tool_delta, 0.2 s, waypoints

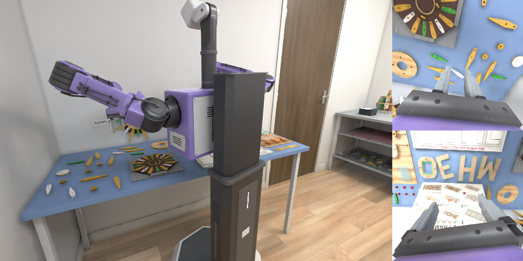R 100 172 1215, -1 100 0, -81 -1 -58, 94. L -424 281 957, 1 100 0, -89 1 -45, 33. Base. Camera 455, -1 29 96, 100 2 0

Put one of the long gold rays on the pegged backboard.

R505432527501500503460 L490536560499499511500
